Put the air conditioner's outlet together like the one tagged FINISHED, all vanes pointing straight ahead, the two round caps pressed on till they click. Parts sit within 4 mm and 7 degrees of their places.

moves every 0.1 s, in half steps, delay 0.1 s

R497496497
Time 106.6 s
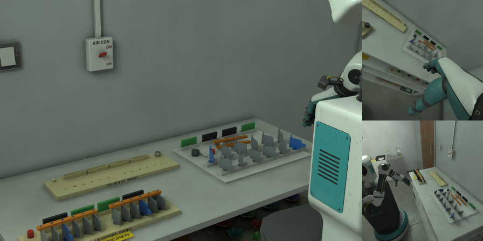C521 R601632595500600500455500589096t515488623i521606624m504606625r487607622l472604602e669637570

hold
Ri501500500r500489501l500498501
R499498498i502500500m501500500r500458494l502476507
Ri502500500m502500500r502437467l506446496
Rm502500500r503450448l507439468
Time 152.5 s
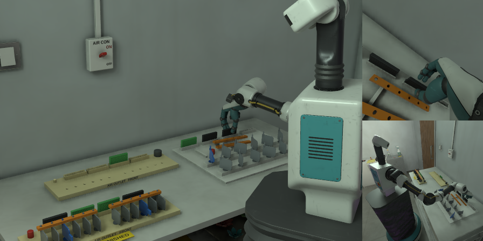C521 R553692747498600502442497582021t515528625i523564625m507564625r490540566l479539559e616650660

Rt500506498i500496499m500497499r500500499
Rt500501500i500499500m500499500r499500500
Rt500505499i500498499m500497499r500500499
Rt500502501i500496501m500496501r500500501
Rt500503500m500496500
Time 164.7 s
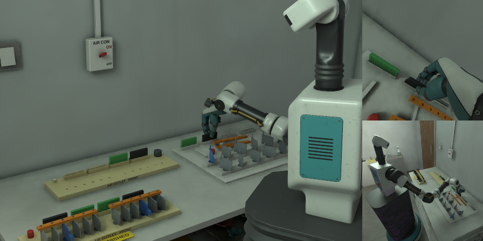C521 R533692732498600502442497582005t515534625i524554626m506554626r490540566l478539560e603660654

Rt502519493i498493496m499494496r500500497l501500497
Rt502519493i498492497m499493496r500500497l501501497
R500494496i498491497m499491496r500500497l501501497
R500478496r500500497
R498460495i498490496r500500497l500500498
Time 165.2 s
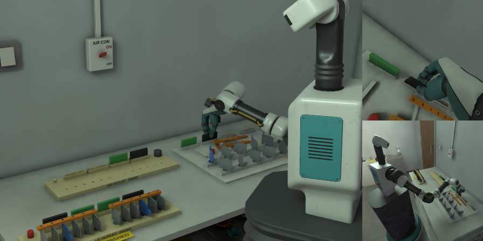C521 R533692732498600502442497582003t515537624i523555626m506555625r490540562l479540556e603660654

R487440491502500499500r500500497l500500498
R474430481
R451432465501502497500m500492496r500501497l500501498
R430444452
R416462441500500496500
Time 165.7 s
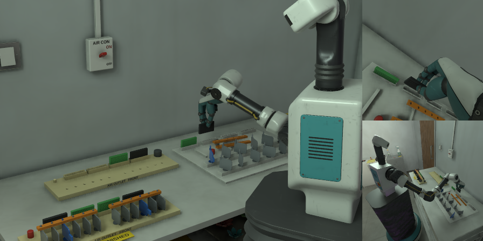C521 R526678727499600503443497582003t515536624i523554625m506554625r490541558l479541553e592659653

R414476440502500495500r499501499l500501499
R414486436502500495500
R414488436502498495500
R415488433503498497500r500502499
R414488431503498497500
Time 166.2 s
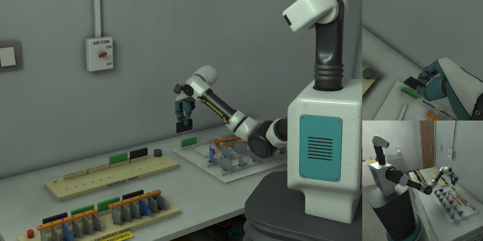C521 R503673712503600504442499582003t515537624i523554625m506554625r490542556l478542551e567661640

R416488430504496494500
R415488429504496494500
R420490429505496496500
R419492427505494496500
R421492426505494496500
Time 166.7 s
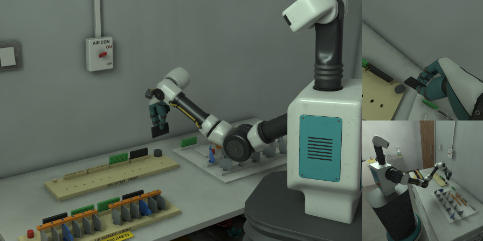C521 R481671694508599508440499580003t515537624i523554625m506554625r490543556l478542551e548656625

R422494423506494495500
R430500426507494497500
R440508435505494498500
R456518452504496498500
R473524468
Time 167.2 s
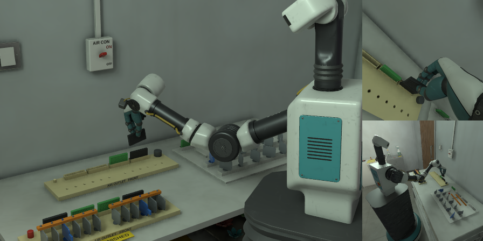C521 R465672678511599512436497577003t515537624i523554625m506554625r490543556l478542551e539651614

R489516485502500499500
R497504493
hold
hold
Rt501518494i499491497
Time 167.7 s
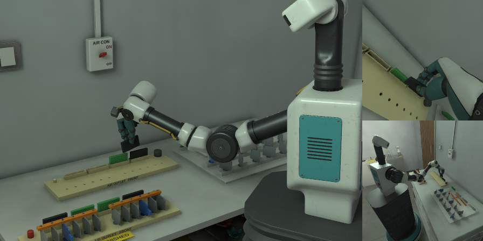C521 R461676674512598514435497576003t515537624i523554625m506554625r490543556l478542551e538651610

B503506499
B509516497
B515528494
B521538491
B525546490
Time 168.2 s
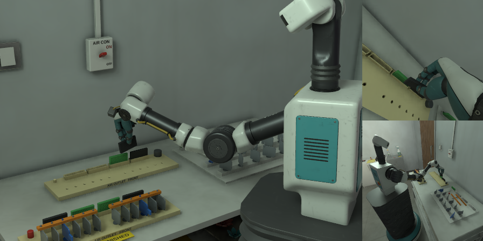C521 R455676670512598513436497577003t515536624i524554626m506555625r490543556l478542551e529650604

B529552489
B531556488
B532556487
B531555488
B529551489
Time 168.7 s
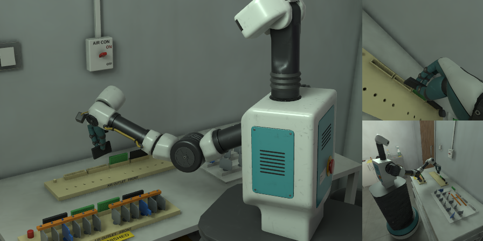C521 R436676658512598513439497579003t515536624i524554626m506555625r490543556l478542551e510650591

B525546490
R504496498 B520537492
B516528494
B509516496
hold
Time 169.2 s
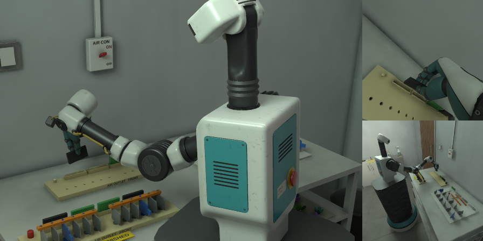C521 R418675648513598513442497581003t515536624i524554626m506555625r490543556l478542551e489651579

hold
hold
hold
hold
hold
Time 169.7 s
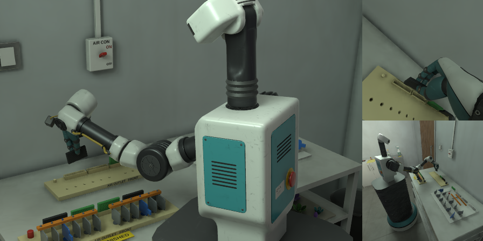C521 R419676649513598512442497582003t515536624i524554626m506555625r490543556l478542551e490651579

hold
hold
hold
R498514496500502500500t502518493
R494530496501504502500
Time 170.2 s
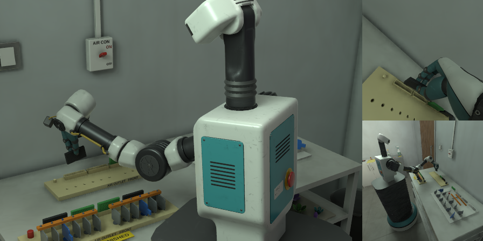C521 R418676648513598513442497582003t515536624i524554626m506555625r490543556l478542551e489651579

R494540496501504502500
R498538496
R501530497
R501520497
R498512495499500503500
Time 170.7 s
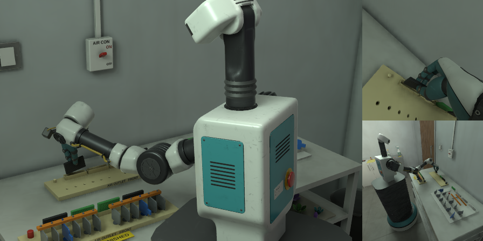C521 R417685648512598512444497583003t515537624i524554626m506555625r490543556l478542551e490653578

R497510493494500507500
R502506499488500517500
R511504506483500525500
R513502505487500519500
R510500502
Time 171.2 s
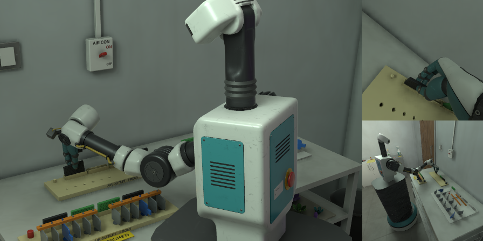C521 R418689648500600503445497583003t515537624i524554626m506555625r490543556l478542551e495657580

R502500499
R501502497500500500500
R500502496
hold
hold
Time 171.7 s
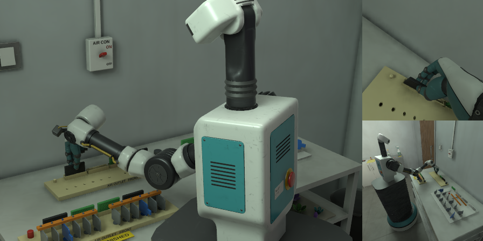C521 R418689648498600502445497583003t515537624i525554626m506555625r490543556l478542551e495658580

R501506497t504527488i496486494m499488493
R503512497t505532484i495483492m499485491
R505516496500500500500t505534483i495482492m499483491
R505518496
R505520496i498481491
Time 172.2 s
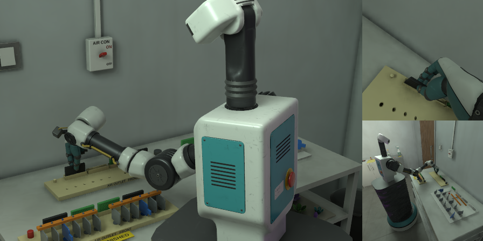C521 R418691648497600502445496583002t514538624i523554626m506555625r490543556l478542551e496658580

R504522494
R504522494
hold
R503516497
R503510497
